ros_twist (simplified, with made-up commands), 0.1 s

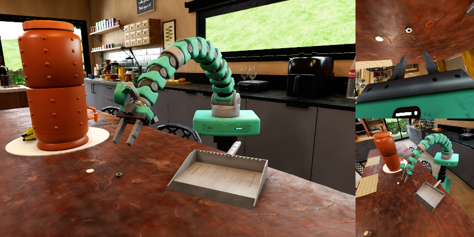R 787 -358 115, 67 -24 -70, 34 94 -1, 44. Camera 1514 -84 349, -97 -13 -22, -13 99 -2

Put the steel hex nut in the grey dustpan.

twist: {linear: {x: 0.015, y: -0.032, z: -0.177}, angular: {x: 0.00, y: 0.00, z: 0.00}}
gripper: {position: 0.044}
